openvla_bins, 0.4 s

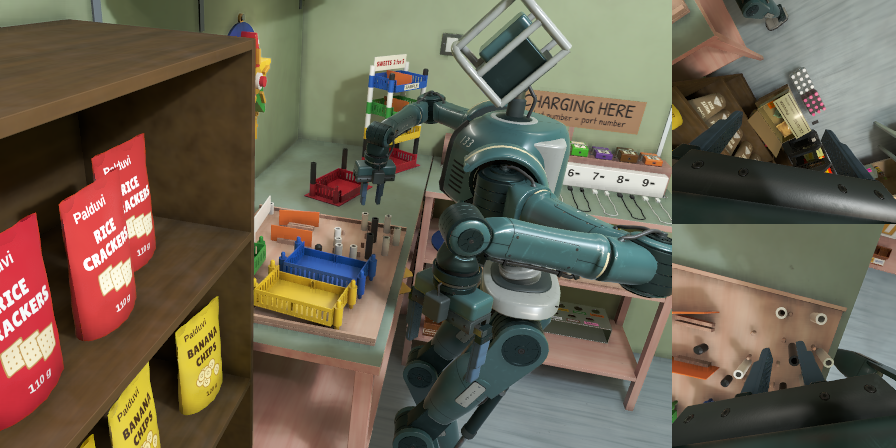R 100 -70 1661, -9 83 55, 97 -5 24, 34. L 162 195 875, -8 90 43, 64 37 -67, 110. Base. Camera 1580, 7 -90 -42

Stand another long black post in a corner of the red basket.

138 145 115 125 129 128 79 128 128 128 128 128 128 255 128 128 128
